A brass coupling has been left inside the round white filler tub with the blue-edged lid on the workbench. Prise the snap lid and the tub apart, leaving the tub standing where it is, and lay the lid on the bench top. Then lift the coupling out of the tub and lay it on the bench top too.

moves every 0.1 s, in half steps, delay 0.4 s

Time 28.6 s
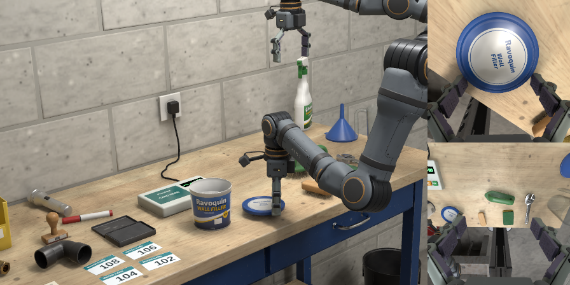C517 R556589743500600500578500562106e628545706 L536674664499600501509499600105e582637598

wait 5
L500498500
hold
hold
hold
hold
L509476498503498503500
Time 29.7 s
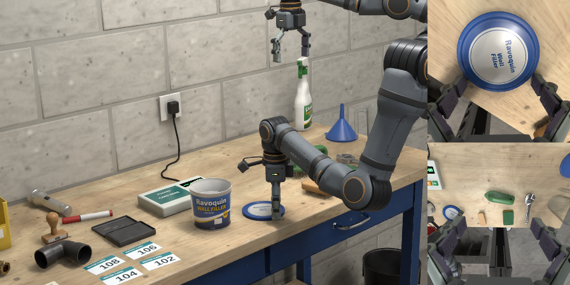C517 R556589743500600500578500562106e628545706 L536676664500600500509500600106e582637599

L511450498508498509495
L506412498513496518500
L496386498519494526492
L485366497523494530500
L476362497525494529490
L454372490520494523500
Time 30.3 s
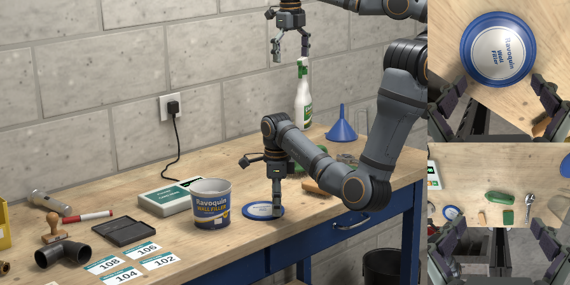C517 R556589743500600500578500562106e628545706 L537670664496600503508497600101e581636596

L429394482513494515481
L401428472503492503500
L382460462493494492480
L373482457488494486500
L371492455487494485484
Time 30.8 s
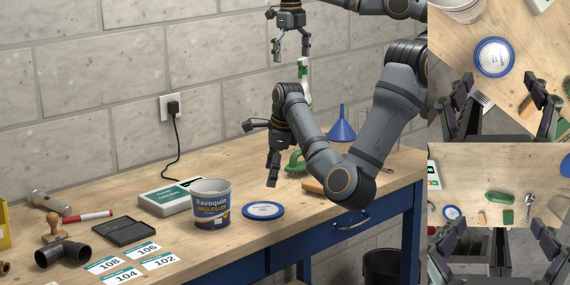C517 R556589743500600500578500562106e628545706 L530646663478596517506484599083e565624582

L381496460487494488500
L395498464487496488490
L414500471489496491500
L432500474491498492500
L459500483
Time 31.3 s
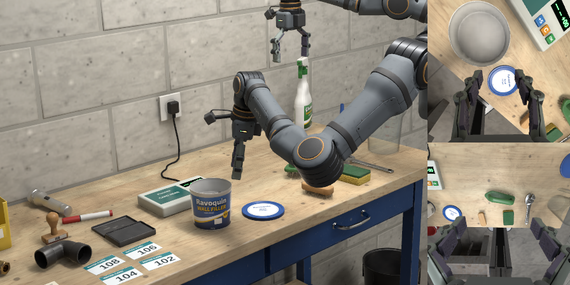C517 R556589743500600500578500562106e628545706 L508641656484598511501489599054e552611580

hold
hold
L502498499498500501500
hold
hold
